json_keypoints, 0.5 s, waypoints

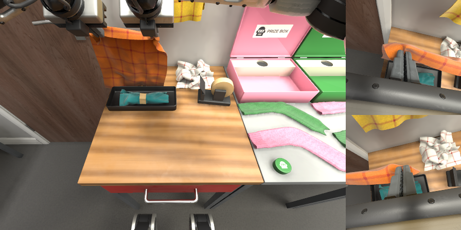R 563 55 1055, 68 1 -73, 1 -100 0, 3. L 562 209 1055, 68 0 -73, 0 -100 0, 2. Base. Head 0 52. Camera 115 0 1249, 62 0 -79, 0 -100 0
{"right": {"points": [480.9, 53.7, 1143.1, 562.5, 66.0, 1055.3, 562.7, 43.5, 1055.2]}, "left": {"points": [480.4, 208.7, 1143.2, 561.9, 197.3, 1055.1, 561.9, 219.8, 1055.1]}, "base": [0.0, 0.0, 0.000], "head": [0.000, 0.908]}

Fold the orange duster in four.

{"right": {"points": [438.4, 53.2, 1190.1, 529.4, 67.0, 1112.1, 529.7, 41.9, 1112.0]}, "left": {"points": [437.1, 208.0, 1189.5, 528.3, 196.1, 1111.5, 528.3, 220.8, 1111.7]}, "base": [-0.2, 0.0, 0.000]}
